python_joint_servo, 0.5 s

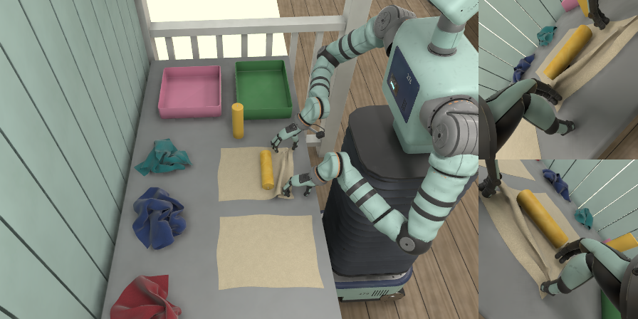R joints 30 39 -63 120 33 -96 102, 371 -102 25, 1 0 -100, 100 8 1, 50, tips 13 8 105, 18 71 105, 4 71 106. L joints 10 25 -47 119 21 -93 76, 353 88 12, 2 0 -100, -99 13 -2, 45, tips 12 -10 104, 17 -68 106, 3 -68 105. Torso joints 308. Base. Camera 558 822 1067, -1 -65 -76, -100 4 -2
right.servo_j([0.519, 0.678, -1.103, 2.088, 0.581, -1.678, 1.773])
right.gripper.move(0.050)
right.move_thumb(0.013, 0.008, 0.105)
right.move_index(0.018, 0.071, 0.105)
right.move_middle(0.004, 0.071, 0.106)
left.servo_j([0.173, 0.431, -0.812, 2.074, 0.366, -1.617, 1.329])
left.gripper.move(0.045)
left.move_thumb(0.012, -0.010, 0.104)
left.move_index(0.017, -0.068, 0.106)
left.move_middle(0.003, -0.068, 0.105)
torso.move(0.308)
base.move(0.000, 0.000, 0.000)

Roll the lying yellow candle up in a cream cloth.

right.servo_j([0.522, 0.675, -1.118, 2.068, 0.563, -1.655, 1.776])
left.servo_j([0.173, 0.432, -0.815, 2.070, 0.359, -1.610, 1.330])
left.gripper.move(0.043)
left.move_thumb(0.013, -0.012, 0.104)
left.move_middle(0.003, -0.068, 0.106)
